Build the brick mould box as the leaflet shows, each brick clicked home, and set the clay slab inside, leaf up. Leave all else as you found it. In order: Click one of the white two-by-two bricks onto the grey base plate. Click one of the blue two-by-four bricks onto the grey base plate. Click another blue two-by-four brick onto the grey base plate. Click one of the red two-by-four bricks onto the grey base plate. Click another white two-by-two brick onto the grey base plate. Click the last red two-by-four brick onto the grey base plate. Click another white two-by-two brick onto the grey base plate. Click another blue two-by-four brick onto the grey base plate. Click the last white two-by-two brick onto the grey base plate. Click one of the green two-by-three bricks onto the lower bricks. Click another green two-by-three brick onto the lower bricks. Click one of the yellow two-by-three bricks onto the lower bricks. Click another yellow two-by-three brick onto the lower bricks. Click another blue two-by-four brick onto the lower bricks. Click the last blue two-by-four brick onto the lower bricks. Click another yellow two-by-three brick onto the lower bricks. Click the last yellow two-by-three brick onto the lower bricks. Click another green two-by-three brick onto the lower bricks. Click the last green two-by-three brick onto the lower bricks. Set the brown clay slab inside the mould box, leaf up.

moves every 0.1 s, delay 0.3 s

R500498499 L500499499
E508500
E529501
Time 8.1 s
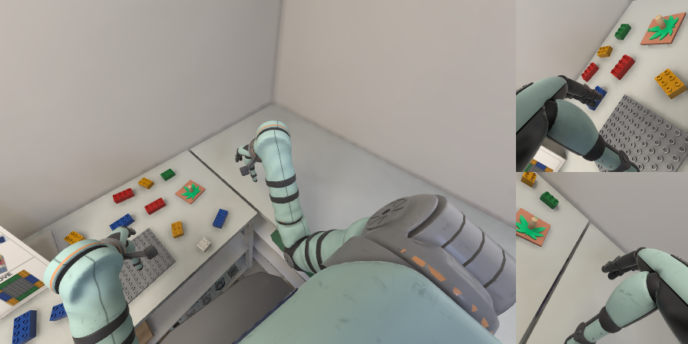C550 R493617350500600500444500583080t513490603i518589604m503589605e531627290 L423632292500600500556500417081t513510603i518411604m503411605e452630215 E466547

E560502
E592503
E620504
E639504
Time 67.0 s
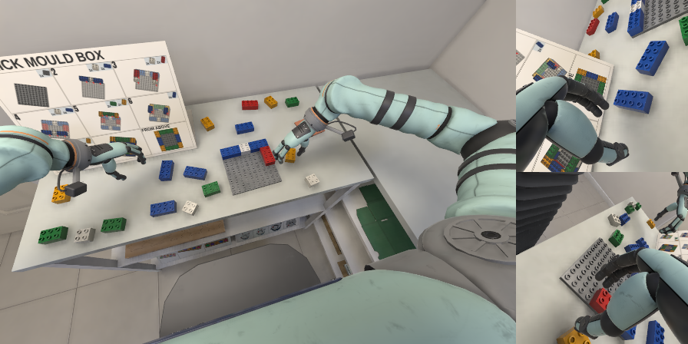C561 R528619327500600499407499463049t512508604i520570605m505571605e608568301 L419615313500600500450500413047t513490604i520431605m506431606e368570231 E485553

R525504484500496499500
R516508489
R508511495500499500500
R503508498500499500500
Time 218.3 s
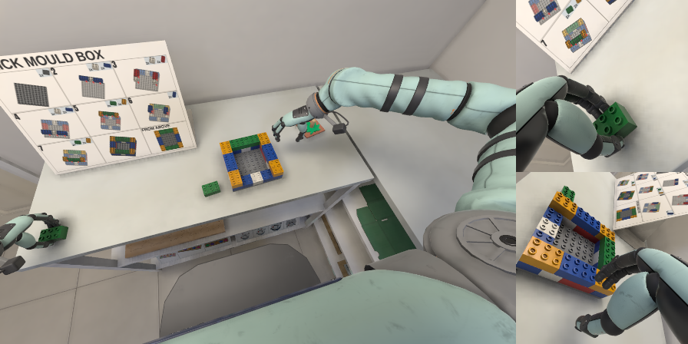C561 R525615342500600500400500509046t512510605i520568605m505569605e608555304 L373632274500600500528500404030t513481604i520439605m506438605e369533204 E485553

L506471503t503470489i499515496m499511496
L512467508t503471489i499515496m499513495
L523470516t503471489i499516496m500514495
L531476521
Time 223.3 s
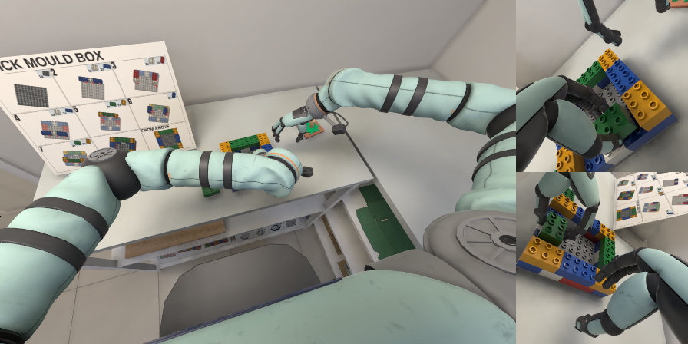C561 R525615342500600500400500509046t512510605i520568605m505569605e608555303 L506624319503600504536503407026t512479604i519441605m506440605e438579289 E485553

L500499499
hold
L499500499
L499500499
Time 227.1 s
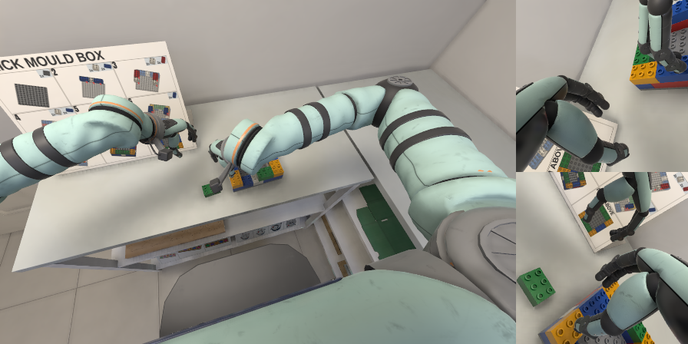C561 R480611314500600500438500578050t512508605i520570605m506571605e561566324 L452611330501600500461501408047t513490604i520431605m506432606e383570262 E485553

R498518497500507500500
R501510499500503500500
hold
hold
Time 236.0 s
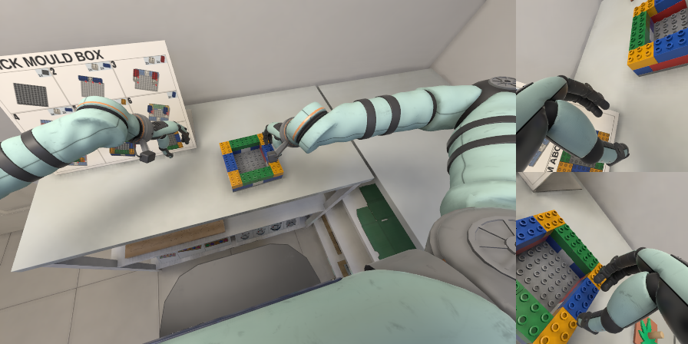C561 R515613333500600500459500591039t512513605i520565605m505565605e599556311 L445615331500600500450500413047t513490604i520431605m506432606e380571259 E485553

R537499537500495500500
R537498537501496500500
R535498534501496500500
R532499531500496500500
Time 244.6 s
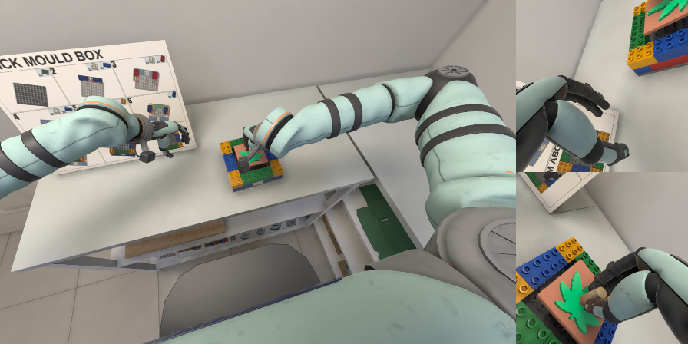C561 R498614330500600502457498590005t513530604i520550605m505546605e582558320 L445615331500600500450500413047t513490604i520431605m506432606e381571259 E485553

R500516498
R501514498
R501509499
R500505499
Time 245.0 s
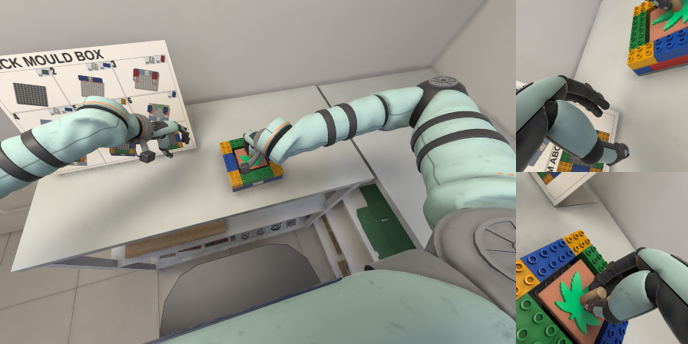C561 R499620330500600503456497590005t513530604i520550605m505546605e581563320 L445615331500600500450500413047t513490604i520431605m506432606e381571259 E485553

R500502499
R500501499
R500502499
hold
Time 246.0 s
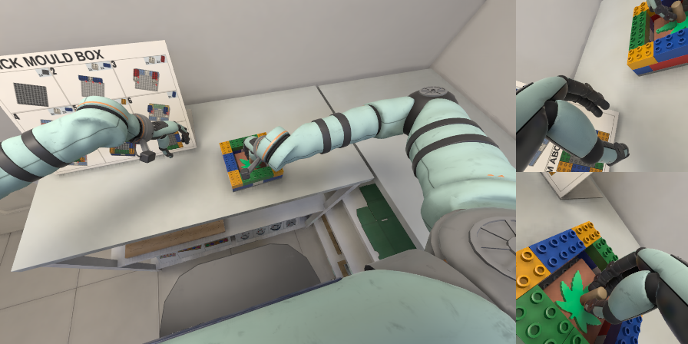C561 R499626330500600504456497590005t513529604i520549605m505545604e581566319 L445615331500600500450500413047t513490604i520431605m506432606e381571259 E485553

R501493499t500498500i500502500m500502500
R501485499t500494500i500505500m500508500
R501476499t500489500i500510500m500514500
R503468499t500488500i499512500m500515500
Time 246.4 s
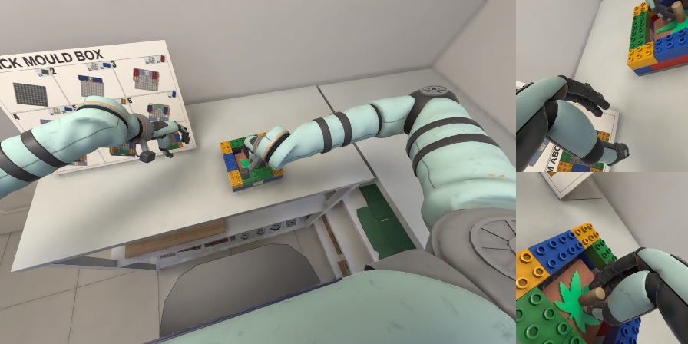C561 R499625330500600504456497590010t513527604i521552605m505547605e581566319 L445615331500600500450500413047t513490604i520431605m506432606e381571259 E485553

R508463499t500499500i499501500m500503500e509471500
R522463501t500498500i500502500m500503501
R537468502499500500500t500494500i500506500m500507500
R548479503t500487500i500514500m500514500
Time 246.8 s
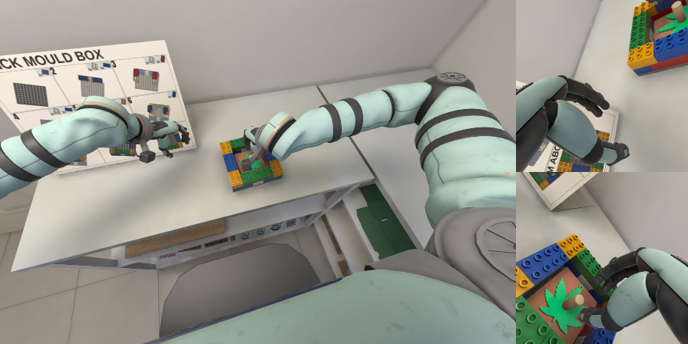C561 R500614330500600504456497590032t513517604i520562605m505561605e583560320 L445615331500600500450500413047t513490604i520431605m506432606e381571259 E485553

R554489504499500500500t500483500i500517500m500517500
R555496505t500482500i500518500m500518500
R554498505499500500500t500483499i500514500m500518500
R552499504498500499500t500487499
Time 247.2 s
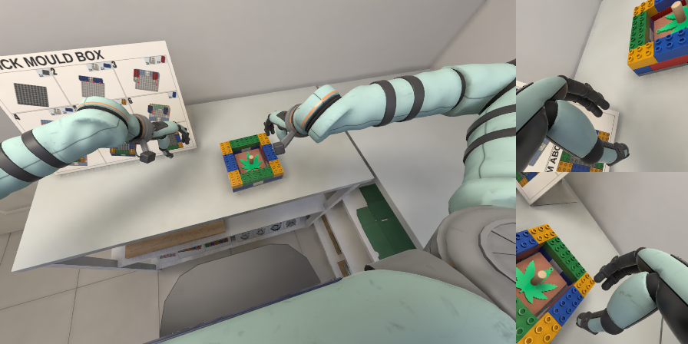C561 R517603331499600503456497590046t513510605i520569605m505569605e598547312 L445615331500600500450500413047t513490604i520431605m506432606e381571259 E485553

R548499503i500506499
R542500503
R535502502
R524507501499500500500
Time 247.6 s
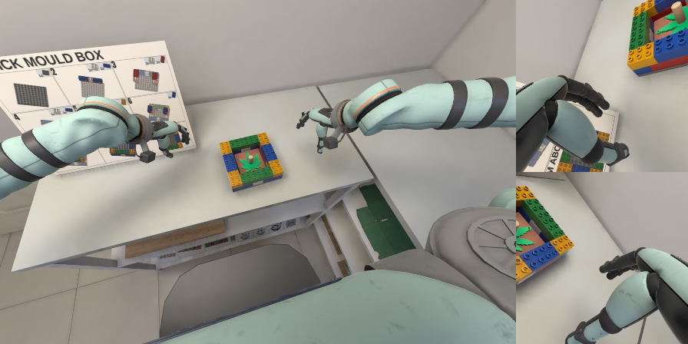C561 R540603334500600501456499590080t513491604i520586605m505589605e617538291 L445615331500600500450500413047t513490604i520431605m506432606e380571259 E485553

R514510501
R506507500
hold
hold
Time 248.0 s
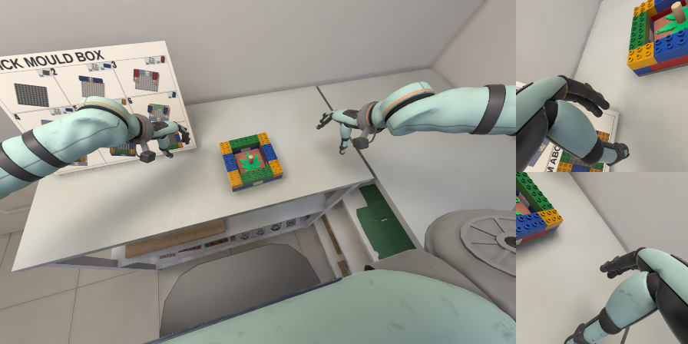C561 R553605335500600500455499590080t513489603i520588605m505590605e622531279 L445615331500600500450500413047t513490604i520431605m506432606e380571260 E485553

hold
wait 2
R498498499
hold
hold
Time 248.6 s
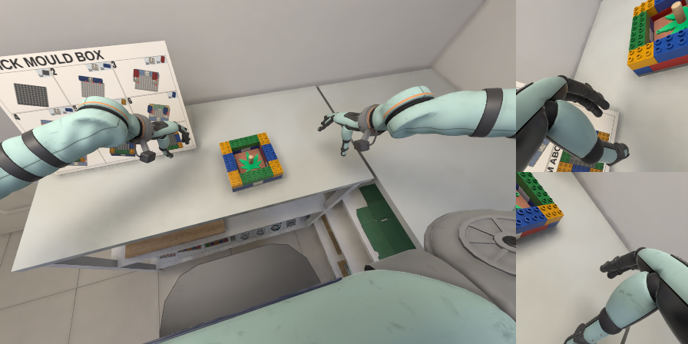C561 R554607335500600500456500590080t513489603i520588605m505590605e622531278 L445615331500600500450500413047t513490604i520431605m506432606e381571259 E485553

hold
hold
hold
hold
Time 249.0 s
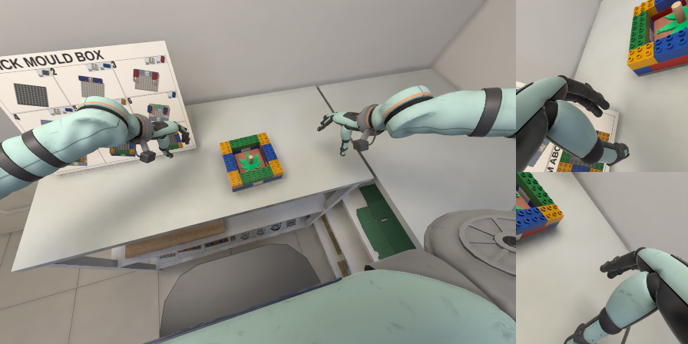C561 R554607335500600500456500590080t513489603i520588605m505590605e622531278 L445615331500600500450500413047t513490604i520431605m506432606e381571259 E485553

hold
hold
hold
hold
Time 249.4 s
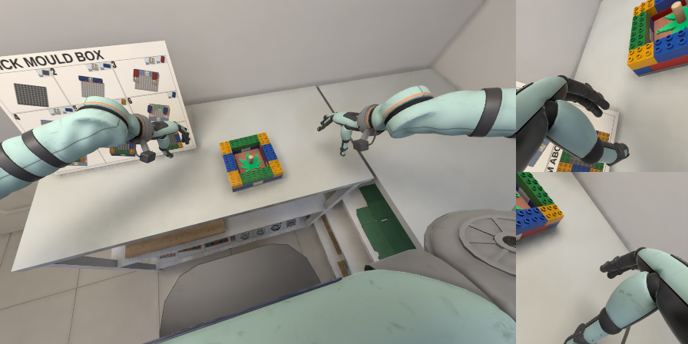C561 R554607335500600500456500590080t513489603i520588605m505590605e622531278 L445615331500600500450500413047t513490604i520431605m506432606e380571259 E485553

hold
hold
hold
hold
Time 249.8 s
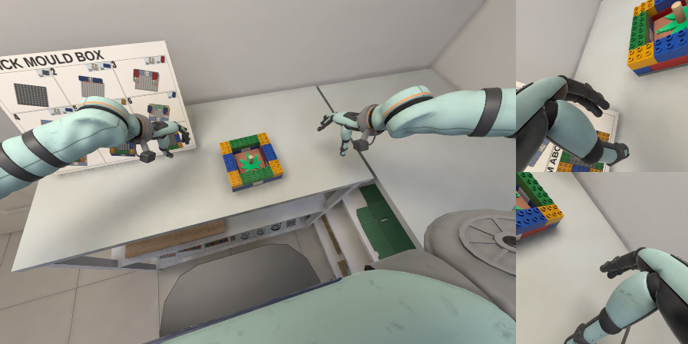C561 R554607335500600500456500590080t513489603i520588605m505590605e622531278 L445615331500600500450500413047t513490604i520431605m506432606e381571259 E485553

done
